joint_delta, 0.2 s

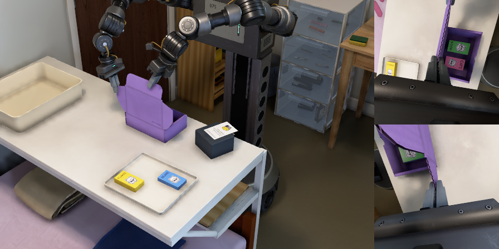R joints 111 14 -130 60 -54 44 -122, 675 -177 983, 1 27 -96, 100 -3 0, 2. L joints 121 6 -127 73 -32 32 -100, 670 7 1067, 22 -42 -88, -97 3 -26, 2. Torso joints 691. Base. Camera 2022 1154 2124, -66 -48 -58, -59 81 0

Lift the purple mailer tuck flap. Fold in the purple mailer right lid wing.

R500497497493498509499501 L521549508672536259496501 B500500500
